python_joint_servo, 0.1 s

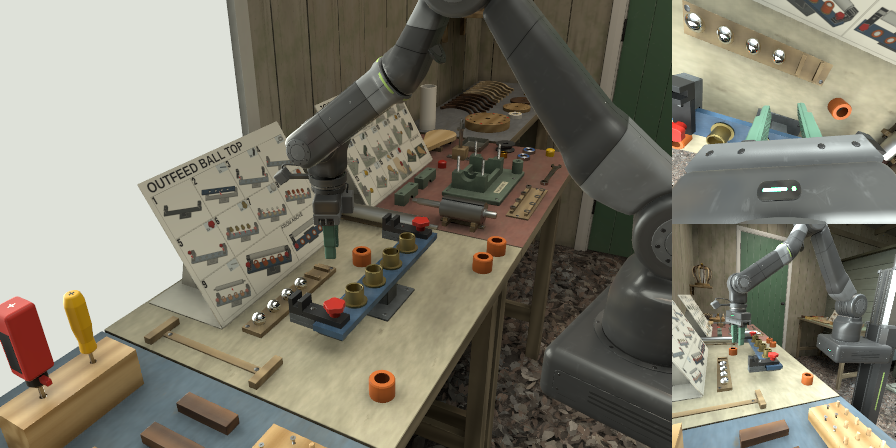R joints -18 51 77 0 52 -21, 610 116 104, 0 0 -100, 63 -78 0, 38. Torso joints 502. Base. Camera -100 785 633, 65 -62 -44, -71 -70 -4
arm.servo_j([-0.322, 0.898, 1.338, 0.004, 0.908, -0.359])
arm.gripper.move(0.038)
torso.move(0.502)
base.move(0.000, 0.000, 0.000)

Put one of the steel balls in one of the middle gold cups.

arm.servo_j([-0.350, 0.992, 1.208, 0.003, 0.945, -0.487])
